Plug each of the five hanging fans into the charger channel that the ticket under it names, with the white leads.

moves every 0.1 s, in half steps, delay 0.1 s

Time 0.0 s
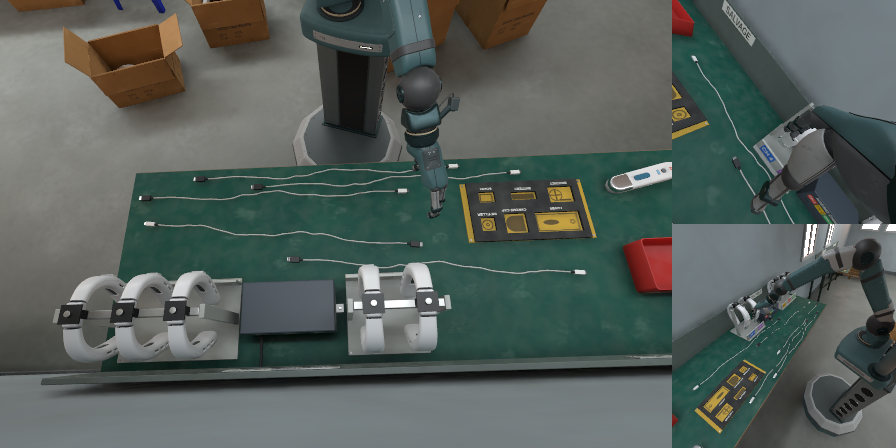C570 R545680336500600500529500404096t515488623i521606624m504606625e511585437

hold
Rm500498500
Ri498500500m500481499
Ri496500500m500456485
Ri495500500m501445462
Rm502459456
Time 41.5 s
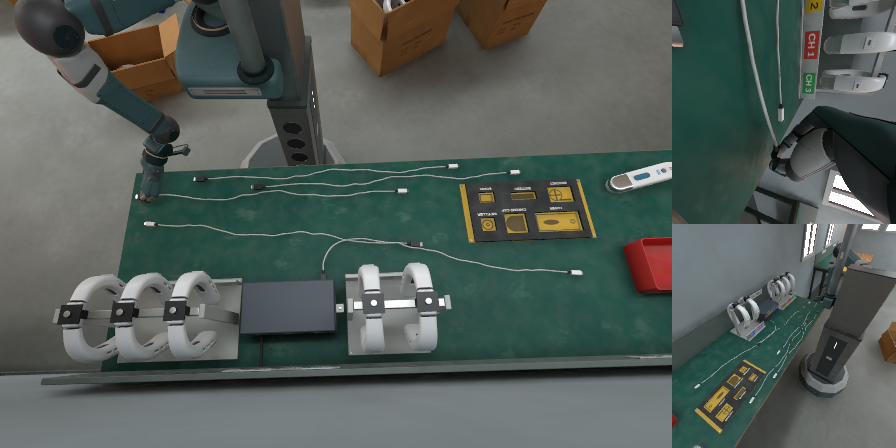C570 R344736361429569491513500401004t515534624i515561626m507544564e371608386

R573474465499482498500i502489497m500501499
R582482462498478501500t502511497
R584484461498478501500
R584484461499478498500
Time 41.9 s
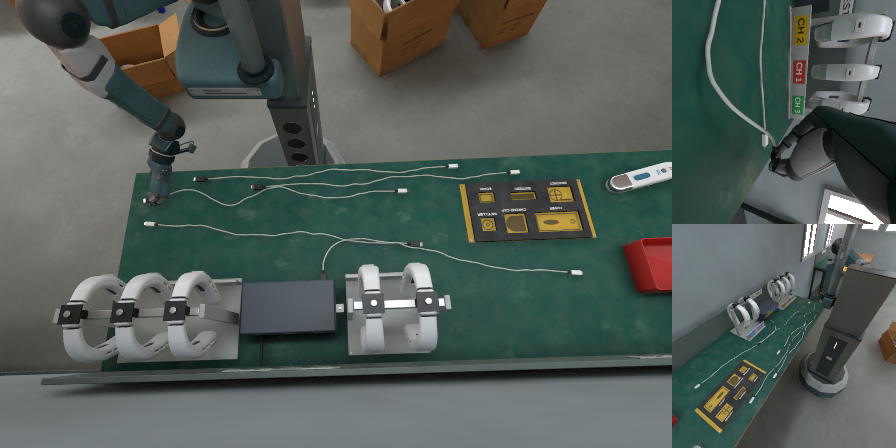C570 R359731353431570481526499404005t515533625i516561626m507545563e382603381

R584484461499478498500
R587484464499476498500
R589484468499476498500
R589484470499478498500
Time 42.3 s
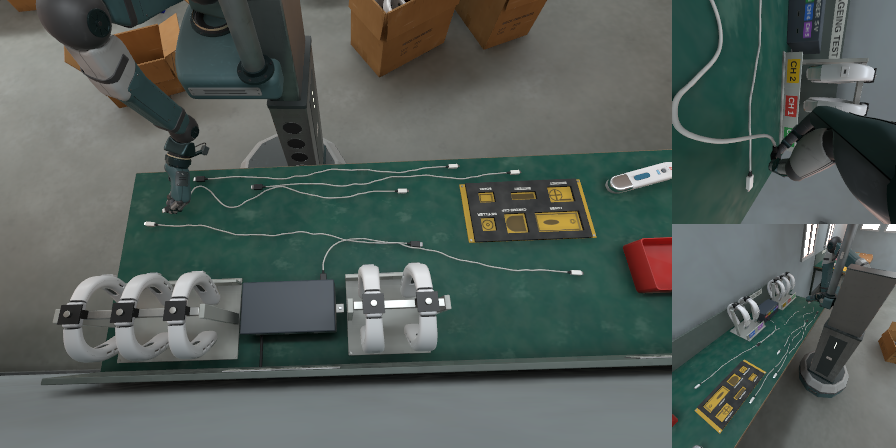C570 R377727345436570470542499409005t515533625i516561626m507545563e395599378

R590484472499478498500
R590484474499478498500
R574488481499482498500
R539494492
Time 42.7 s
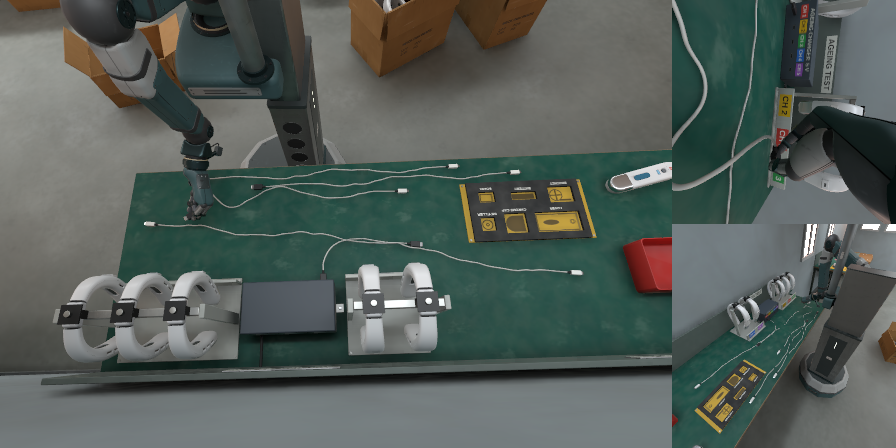C570 R395724339442571460556498417005t515533625i516561626m507545563e407596377

hold
hold
hold
hold
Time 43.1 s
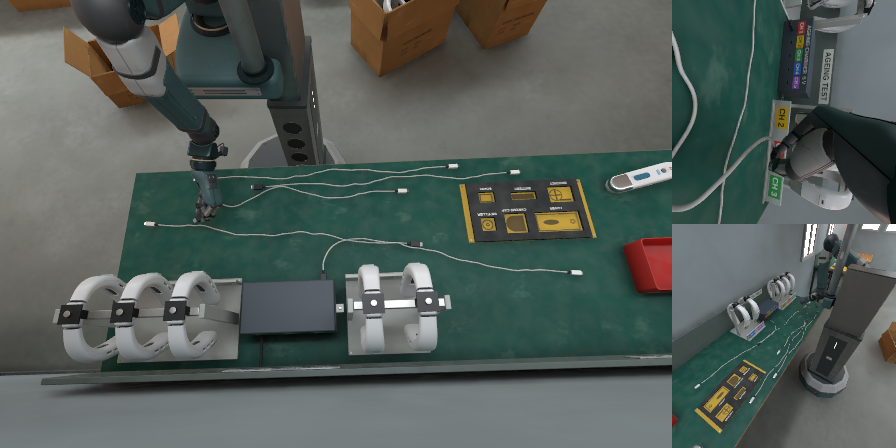C570 R398724339443571458558498418005t515533625i516561626m507545563e408596377

hold
B501500502
B505500509
B511500519
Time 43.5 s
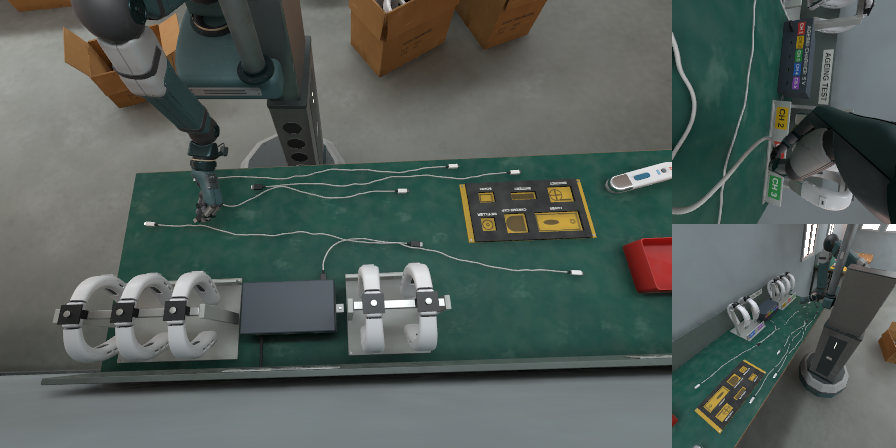C570 R398724338444571458558498419005t515533625i516561626m507545563e408596377

B517500529
R500500500 B522501538
Rt503511497i501490497 B527501547
B532501554
